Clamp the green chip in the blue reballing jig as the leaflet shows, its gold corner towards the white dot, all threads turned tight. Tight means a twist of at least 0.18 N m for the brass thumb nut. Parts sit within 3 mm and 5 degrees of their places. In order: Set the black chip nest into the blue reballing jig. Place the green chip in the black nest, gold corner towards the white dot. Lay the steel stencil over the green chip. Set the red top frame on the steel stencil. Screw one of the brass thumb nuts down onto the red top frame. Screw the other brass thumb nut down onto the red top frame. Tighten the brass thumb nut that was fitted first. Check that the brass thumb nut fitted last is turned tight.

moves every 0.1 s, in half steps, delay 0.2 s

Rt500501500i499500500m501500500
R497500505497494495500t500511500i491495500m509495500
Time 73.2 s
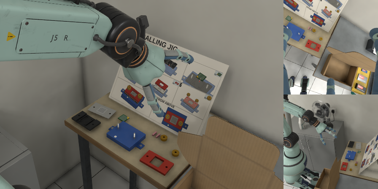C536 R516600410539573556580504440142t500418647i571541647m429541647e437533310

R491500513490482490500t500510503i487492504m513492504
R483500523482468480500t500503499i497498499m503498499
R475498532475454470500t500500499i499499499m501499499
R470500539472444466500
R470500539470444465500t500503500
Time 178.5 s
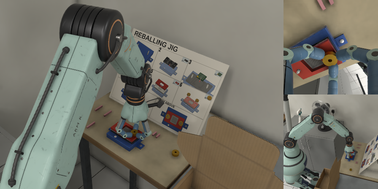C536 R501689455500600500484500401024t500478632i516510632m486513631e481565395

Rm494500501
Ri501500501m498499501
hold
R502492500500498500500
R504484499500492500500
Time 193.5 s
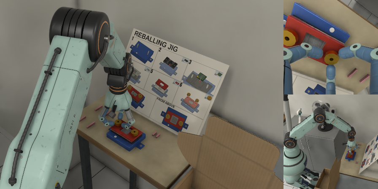C536 R486687467500600500411500546032t500476633i521512633m479512632e474569400

R500500500500390500500
R500502500500390500500
R500504498500390498500
R500506500500390500500
R500506500500396500500
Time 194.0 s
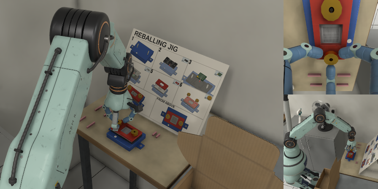C536 R487687467500600500416500445032t500476633i521512633m479512632e474569401

R500504500500436500500
hold
hold
hold
Rt500505500i496497500m504498500
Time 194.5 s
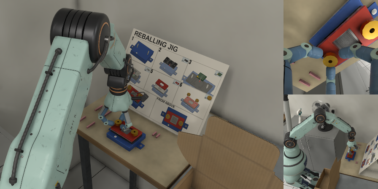C536 R486688467500600500462500408032t500476633i521512633m479512632e474570401

R500500502500500498500
Rt500505500i496497500m504498500
Rt500504500i495498500m500499500
Ri495498500m499500500
R500500500500508500500t500500498i498499498m503498498
R498502500500544500500t500501497i496497496m506496496
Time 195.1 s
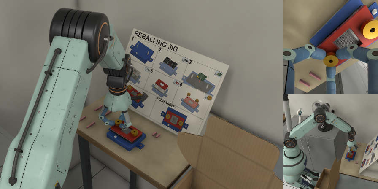C536 R486688467501600500462500408022t500482633i516509633m482511633e474570401

R498502500500582500500t500502497m507496496
R500500500502600500500i495498497m505497497
R502498500502602500500i494498497m505497498
R502498500500604500500t500504498i493498496m505496497
R500498500500604500500
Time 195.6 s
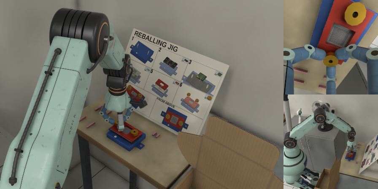C536 R486689467501600500415501447021t500482632i516508632m484510632e474570401

R500498500502602500500m506495496
R500500500502602500500
R500498500500602500500
R500498500500602500500
R502500500502604500500
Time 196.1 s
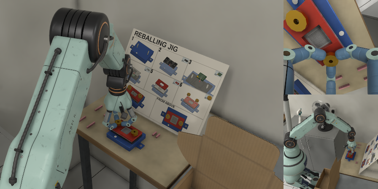C536 R486689467501600500409500541020t500482632i516508632m484510632e474570401

R502498500502604500500
R500498500500602502500
R500498500500602502500
R502498500502602500500
R500498500502602500500
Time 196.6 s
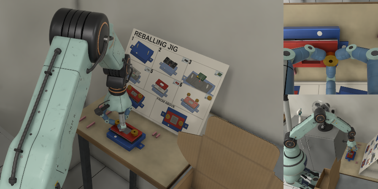C536 R486689467500600500484500599020t500482632i516508632m484510632e474570401

R500498500500602500500
R502498500500602500500
R500498500500604500500
R500498500502604500500
R500498500502602500500
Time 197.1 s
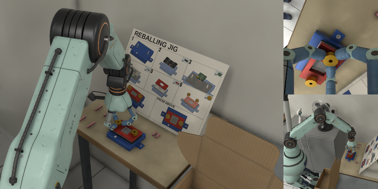C536 R486689467500600500573500568020t500482632i516508632m484509632e474570401

R500498500500602500500
R500498500500602500500
R500498500502602500500
R500498500502604500500
R500498500500604500500
